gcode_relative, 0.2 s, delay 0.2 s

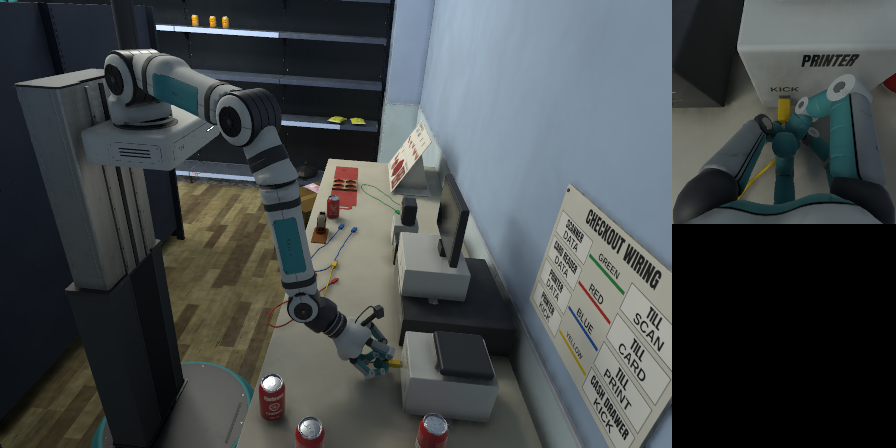R 695 -242 35, 80 0 -60, -49 -59 -65, 18, tips 0 17 120, 19 -10 106, 7 9 136, 14 -18 87, -8 -2 135. Base. Camera 604 -949 760, -6 88 -46, 99 10 5

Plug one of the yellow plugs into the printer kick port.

G91 G1 X1.0 Y0.1 Z0.1 A0.0 B0.0 C0.0 S3.5
M100 (middle) 0.8 1.0 0.9
M100 (little) -2.4 -2.5 2.4
